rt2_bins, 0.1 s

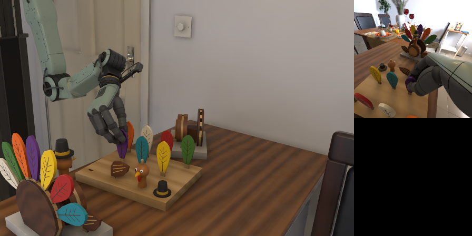R 558 -335 109, 47 -16 -87, -25 -97 4, 1, tips 19 43 148, 31 63 150, 8 63 150, -13 49 74. Camera 925 -1183 477, -22 92 -32, 97 24 4

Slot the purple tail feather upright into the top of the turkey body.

0 130 128 138 128 128 131 254 128 128 128 128 128 128 128 128 128 128 128 127
